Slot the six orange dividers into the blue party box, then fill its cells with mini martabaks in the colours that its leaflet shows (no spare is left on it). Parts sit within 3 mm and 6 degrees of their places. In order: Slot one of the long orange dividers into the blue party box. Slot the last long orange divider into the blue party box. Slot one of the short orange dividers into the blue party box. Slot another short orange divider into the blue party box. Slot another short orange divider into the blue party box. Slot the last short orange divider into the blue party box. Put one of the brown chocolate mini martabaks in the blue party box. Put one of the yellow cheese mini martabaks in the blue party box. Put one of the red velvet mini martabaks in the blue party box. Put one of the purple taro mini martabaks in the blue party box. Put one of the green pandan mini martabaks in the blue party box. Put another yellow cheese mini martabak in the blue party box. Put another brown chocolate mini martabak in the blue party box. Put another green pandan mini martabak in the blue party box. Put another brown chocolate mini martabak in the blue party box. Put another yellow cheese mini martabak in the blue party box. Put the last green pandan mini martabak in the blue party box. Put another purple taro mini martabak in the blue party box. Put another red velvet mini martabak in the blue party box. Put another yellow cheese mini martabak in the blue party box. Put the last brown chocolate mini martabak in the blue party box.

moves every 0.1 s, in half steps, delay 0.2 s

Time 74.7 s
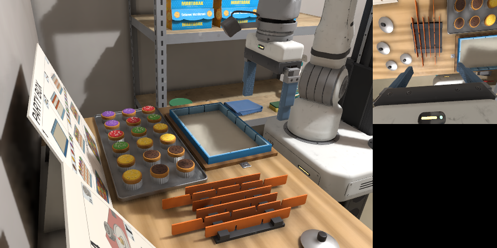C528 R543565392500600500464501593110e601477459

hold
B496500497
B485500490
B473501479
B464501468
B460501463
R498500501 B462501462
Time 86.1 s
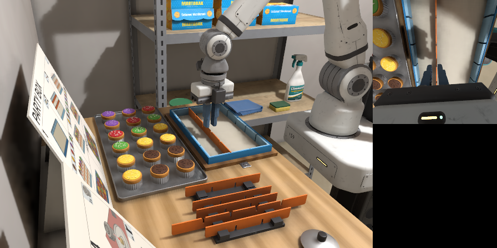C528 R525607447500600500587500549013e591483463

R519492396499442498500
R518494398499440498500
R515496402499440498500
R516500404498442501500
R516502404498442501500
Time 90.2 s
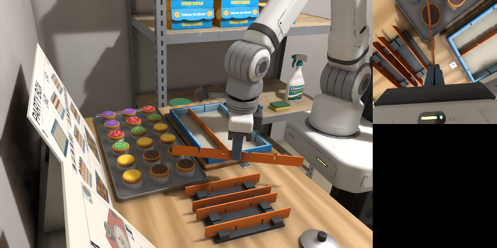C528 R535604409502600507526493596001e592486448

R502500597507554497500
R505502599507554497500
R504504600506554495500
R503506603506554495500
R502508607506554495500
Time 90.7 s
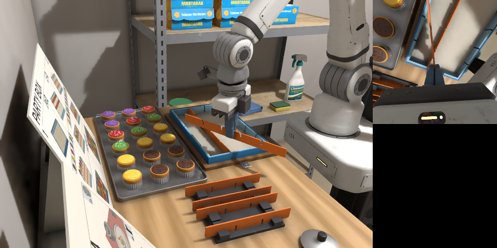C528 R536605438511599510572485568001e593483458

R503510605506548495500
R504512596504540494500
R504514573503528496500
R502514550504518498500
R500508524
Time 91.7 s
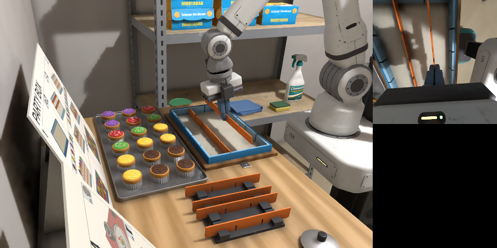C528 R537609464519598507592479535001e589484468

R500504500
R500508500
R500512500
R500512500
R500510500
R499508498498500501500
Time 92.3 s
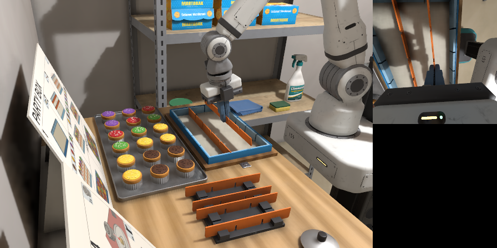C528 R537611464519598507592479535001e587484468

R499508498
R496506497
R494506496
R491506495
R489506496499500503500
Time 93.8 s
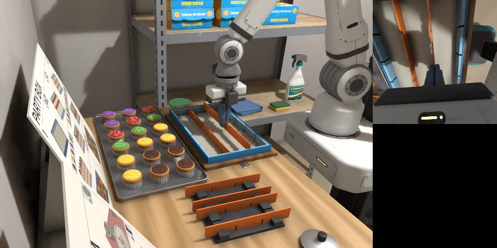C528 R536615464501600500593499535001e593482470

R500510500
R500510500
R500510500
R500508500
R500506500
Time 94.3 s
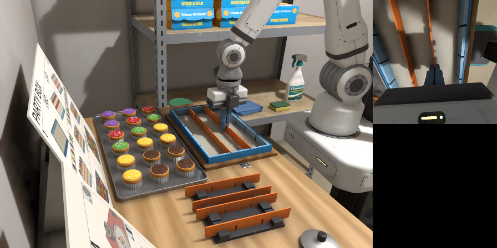C528 R536617464500600499594500535001e590483469

hold
hold
R500500500
hold
hold
hold
R500500500500500500512
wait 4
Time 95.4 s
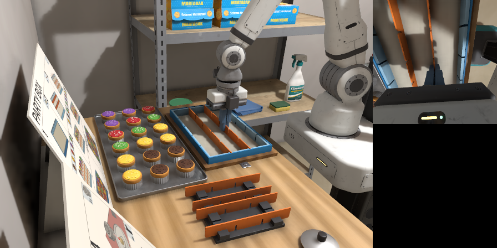C528 R536618464500600499594500535013e590483469

hold
R500496500
R500482500
R500466496500498500500
R500454482500494500500
R497454461500486500500
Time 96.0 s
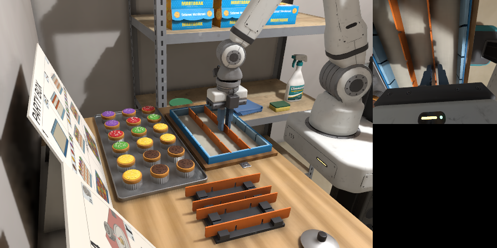C528 R536614464500600499593501536013e594482470

R495462434500470500500
R493474415500454500500
R493484410500446500500
R493490415499444498500
R493492421499444498500
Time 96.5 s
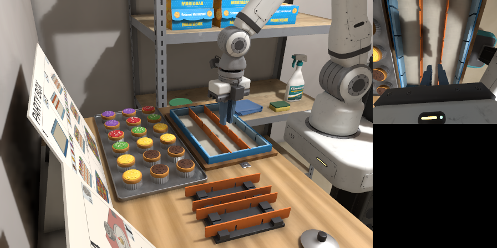C528 R535606448499600500581501559013e599481465

R494496423500444500500
R495498425500444500500
R493498426497446499500
R493500426497446499500
R493502426500444500500
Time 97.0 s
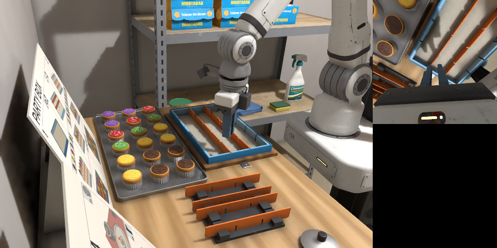C528 R533604425500600500537500593013e595483457

R493504421500444500500
R493506417500446500500
R493510415500448500500
R494514418498454501500
R496516436497466499500
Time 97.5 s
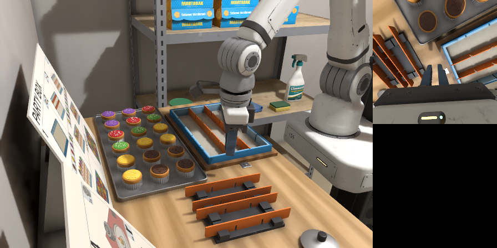C528 R532605406500600501492499600013e589487446

R497514457499480498500
R498508481500490500500
hold
hold
R500500500
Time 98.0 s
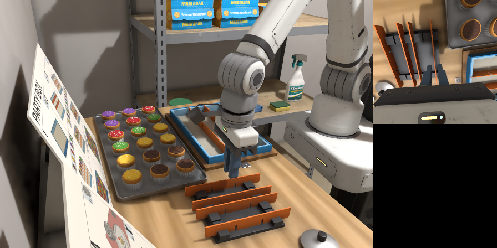C528 R531609394500600501469500595013e586490440

hold
R492510497
R482524495
R482536495
R488540497500500500487
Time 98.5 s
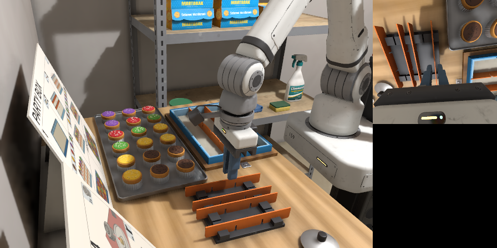C528 R529611393500600500469500595013e584492439

R495528498
hold
R500500500
hold
R500488500
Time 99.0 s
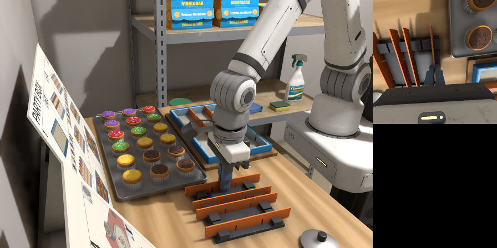C528 R528617393500600500469500595001e581495437

R500470500
R502454504
R503450510
R507458532497500499500
R511470561495500498500
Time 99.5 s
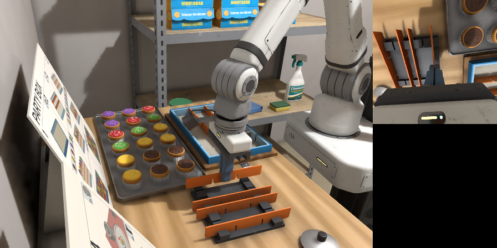C528 R528609394500600500469500595001e584491440

R518482589489498496500
R523490604487496495500
R524496610487496495500
R524502610486496493500
R524508606486496493500
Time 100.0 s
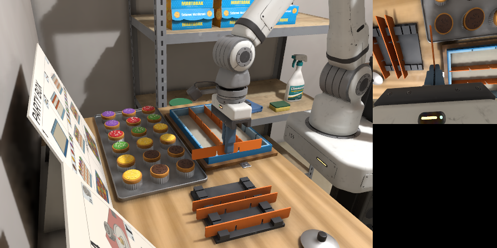C528 R533604420504599489467512594001e593484455

R522514598488496494500
R516518576492496497500
R511520550496498497500
R506514526499500498500
R503506510
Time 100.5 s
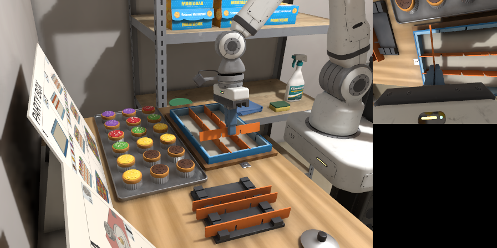C528 R537608439507598480465521591001e595482465

hold
hold
hold
R500504500
R499508498
R499510498
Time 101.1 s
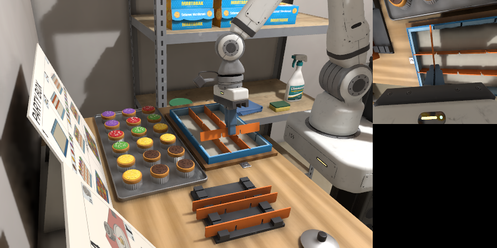C528 R537609441508598481466521592001e594482466

R499512498
R500512500
R500510500
R499508503
R499506503
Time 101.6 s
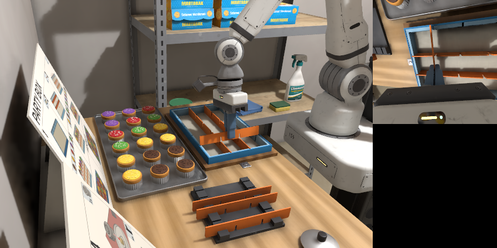C528 R537612440508598481465521592001e592483465

R498508505
R497508508
R496508511
R496508511503498501500
R496508506509498505500
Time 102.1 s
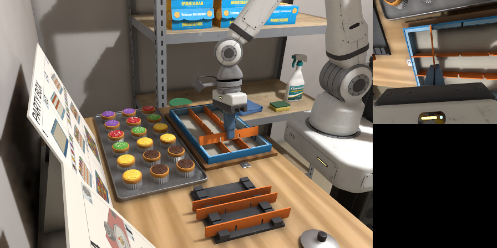C528 R537612441508598480466521592001e591483465

R499506503517500507500
R500504500520500510500
R499506498518500509500
R500506496514500507500
R502506495512500506500
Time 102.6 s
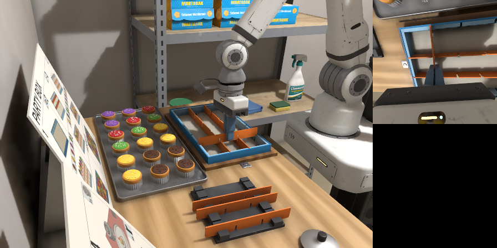C528 R537614441502600494465507593001e592483463

R503508496511500504500
R501510497
R499510498
R500510500
R502510499
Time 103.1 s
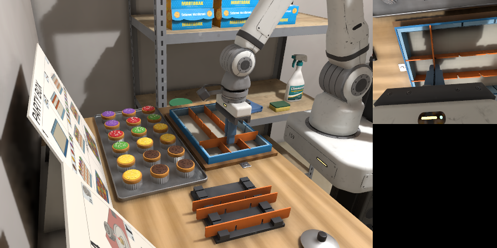C528 R537616441500600500465500594001e591484460

R500510500
R500510500
hold
hold
R500500500
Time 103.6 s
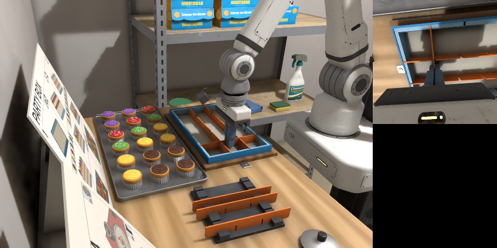C528 R537618441500600500465500594001e589484460

hold
hold
hold
R500500500500500500512
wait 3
R500496500
R500484500
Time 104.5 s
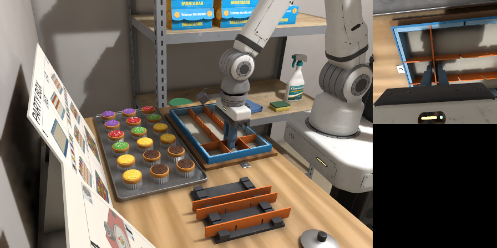C528 R537618441500600500465500594013e589484460

R501468497
R501454484
R498450463
R496458431
R495468401500502500500
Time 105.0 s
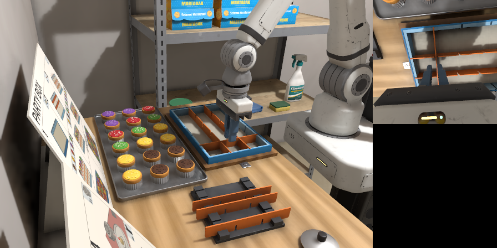C528 R537609437500600500465500594013e596482461

R493480384500504500500
R493488379500504500500
R494498376500504500500
R494504376500504500500
R493510384498504501500
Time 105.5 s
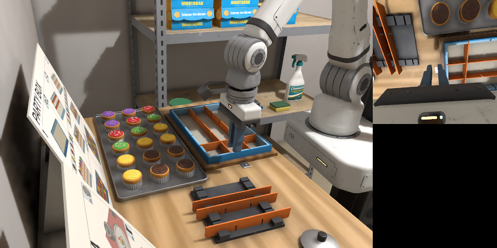C528 R536604407500600501467499594013e593485449

R495514396497504499500
R496518422
R498520450
R500512476
hold
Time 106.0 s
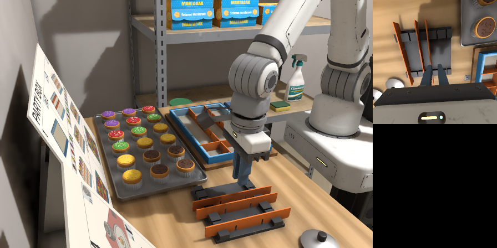C528 R535608384500600500470500595013e587492436

hold
hold
R490516498
R480530494
R481540493
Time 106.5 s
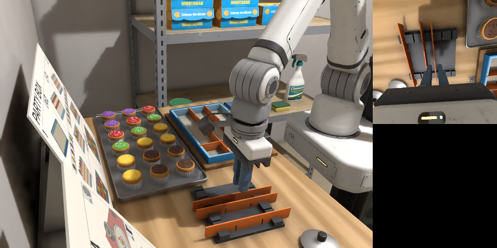C528 R534609382500600500470500595013e586493434

R490538498500500500487
R497524499
hold
R500500500
R500496500
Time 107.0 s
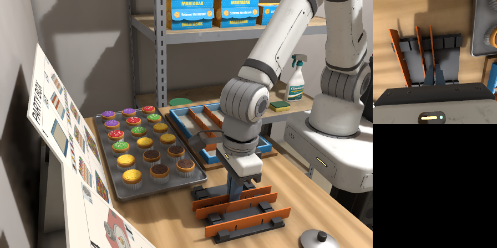C528 R531617382500600500470500595001e582497431

R500480500
R499460503
R500450513
R500454529
R502466561497500499500
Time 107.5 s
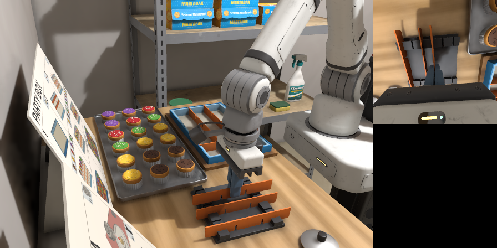C528 R531610383500600500470500595001e584494434

R503476594495498498500
R501486617492498497500
R502492625489496496500
R503496627489496496500
R503498627489496496500
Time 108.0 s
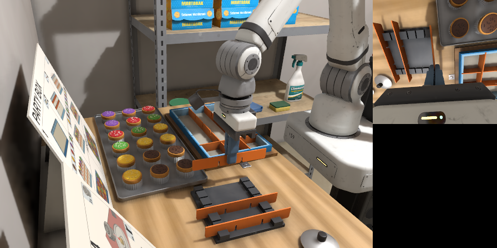C528 R531604407502600493468507594001e590486450

R503504627489498496500
R503508627491498495500
R502512621491496495500
R502516610494496496500
R500518584496498497500
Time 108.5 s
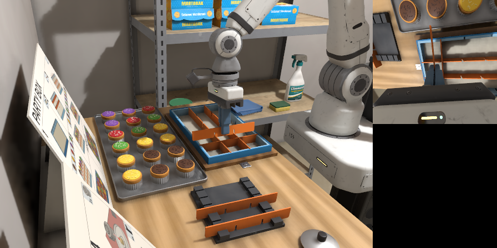C528 R532605441506598483466518592001e594482465

R502518555497500499500
R501512526499500498500
R500504509
R498500501
hold
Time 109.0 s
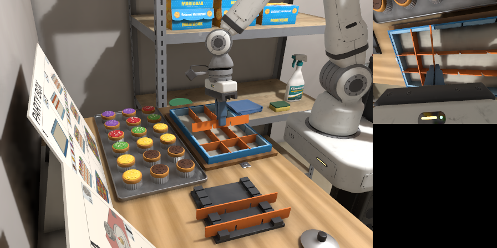C528 R532608454508598480465521591001e591483470

hold
R500504500
R500510500
R500512500
R500512500
R500510500
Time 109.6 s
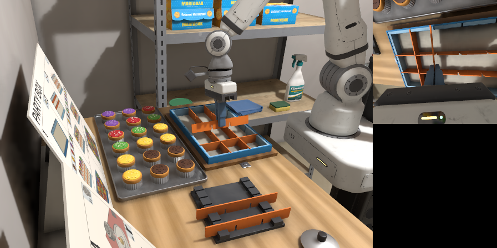C528 R532610454508598481465521591001e590483470

R498510501
R499508503
R498508505
R497510508
R495510509
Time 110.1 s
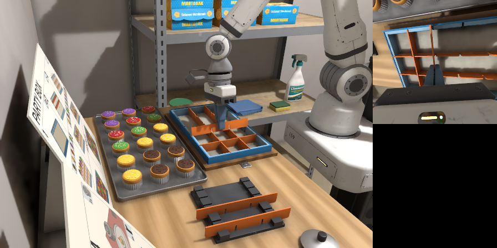C528 R532612454508598480465521591001e588484470

R495510509503500501500
R495510509506500504500
R498510505513500505500
R499508503519500507500
R500506500520500508500
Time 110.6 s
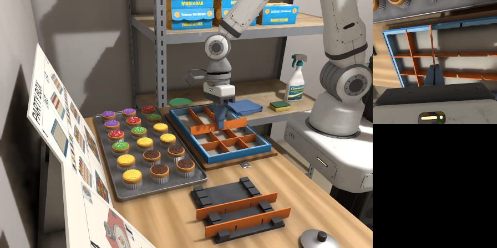C528 R531613455506598482465519592001e588484470

R501506497517500507500
R502506495516500506500
R502508495512500506500
R501508497508498503500
R502510499
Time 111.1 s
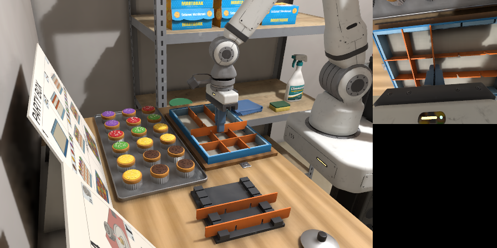C528 R532614454501600497465503593001e590484466

R500510500
R500512500
R500510500
R502510499
R502508499
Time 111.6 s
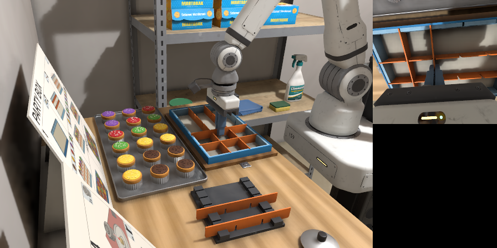C528 R532617454500600500464500593001e587485465

hold
hold
R500500500500500500500
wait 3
R500500500500500500512
hold
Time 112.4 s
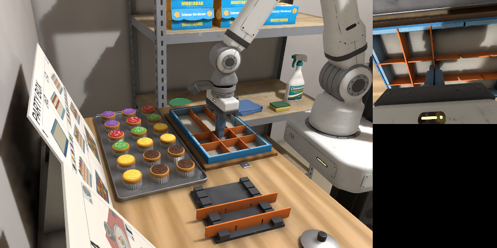C528 R532618454501600500464500593001e587485465

hold
hold
hold
hold
R500496500
R500482500
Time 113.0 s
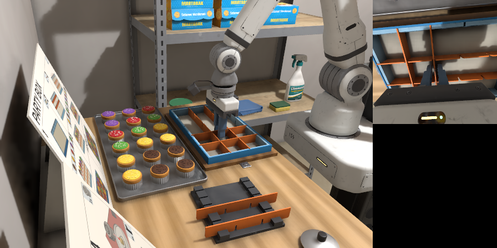C528 R532618454501600500464500593013e587485465

R503466496
R503456479499502503500
R502454453
R503460419
R506470391
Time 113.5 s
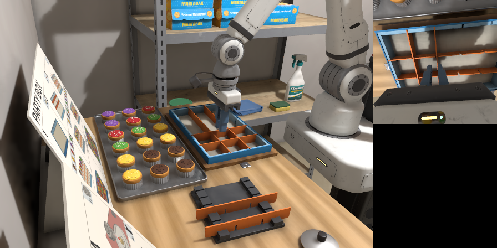C528 R532609449499600500465500594013e594482465

R507480375500502500500
R507488370499504498500
R507494370499504498500
R507500370
R507504370498504501500
